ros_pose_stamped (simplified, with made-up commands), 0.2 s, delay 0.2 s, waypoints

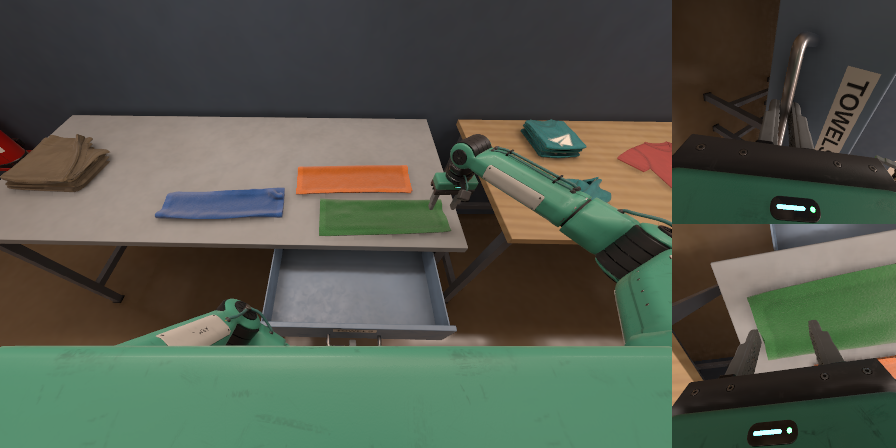R 642 -340 918, -1 0 -100, -1 100 0, 58. L 272 -52 683, 87 0 -50, 50 -1 87, 12. Base. Head 0 54. Camera 128 -2 1538, 58 0 -81, 0 -100 0
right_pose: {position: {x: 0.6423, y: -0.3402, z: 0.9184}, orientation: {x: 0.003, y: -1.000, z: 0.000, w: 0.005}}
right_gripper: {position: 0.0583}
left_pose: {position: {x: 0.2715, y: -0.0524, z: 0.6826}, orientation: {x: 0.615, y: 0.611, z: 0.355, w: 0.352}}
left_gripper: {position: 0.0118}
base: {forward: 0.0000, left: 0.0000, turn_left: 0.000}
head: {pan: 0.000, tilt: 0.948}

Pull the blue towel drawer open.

right_pose: {position: {x: 0.6423, y: -0.3403, z: 0.9183}, orientation: {x: 0.003, y: -1.000, z: 0.002, w: 0.001}}
left_pose: {position: {x: 0.2593, y: -0.0530, z: 0.6829}, orientation: {x: 0.615, y: 0.613, z: 0.351, w: 0.351}}
left_gripper: {position: 0.0004}
base: {forward: -0.0003, left: -0.0007, turn_left: 0.000}
